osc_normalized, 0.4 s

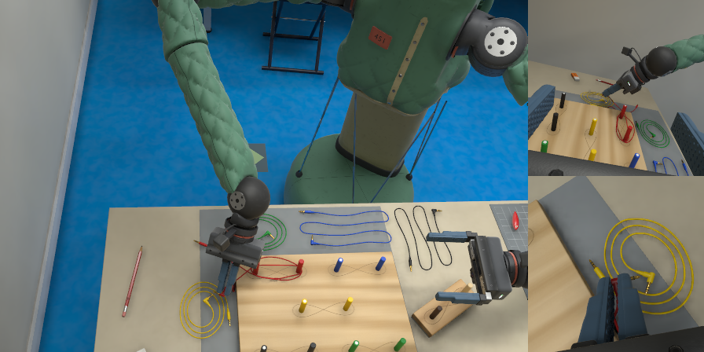R 958 -7 64, 60 16 -79, 25 -97 0, 6. L 771 344 251, 50 -86 -7, -86 -51 6, 110. Camera 1390 244 1122, -55 -26 -79, -53 85 9

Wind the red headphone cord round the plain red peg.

[-0.137, 0.460, -0.042, -0.067, 0.206, 0.129, 0.99, -0.003, 0.006, 0.000, 0.000, 0.000, 0.001, -1.00]
